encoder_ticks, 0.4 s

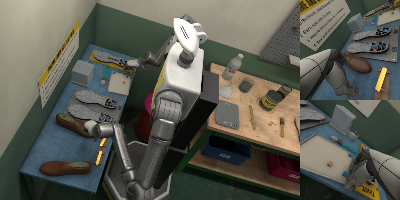R joints -15 79 -57 112 -34 -34 113, 311 -446 26, 0 0 -100, 100 -7 0, 4, tips 17 36 122, 19 65 124, 7 47 80, -10 44 71. L joints -3 44 -44 134 17 -63 20, 393 172 103, -1 0 -100, -77 64 1, 45, tips 12 -9 132, 16 -93 134, 7 -47 80, -11 -43 71. Torso joints 890. Base. Camera 231 931 1439, -6 -64 -76, -95 -18 24
1882,2949,1403,3327,1665,1666,3330,4,17,36,122,19,65,124,7,47,80,-10,44,71,2019,2545,1551,3578,2239,1327,2270,45,12,-9,132,16,-93,134,7,-47,80,-11,-43,71,890,0,0,2048

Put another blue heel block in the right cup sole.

1896,2907,1394,3298,1676,1654,3314,4,17,36,122,19,65,124,7,47,80,-10,44,70,2019,2545,1551,3578,2238,1327,2270,45,12,-8,133,16,-93,134,7,-47,80,-11,-43,71,890,0,0,2048
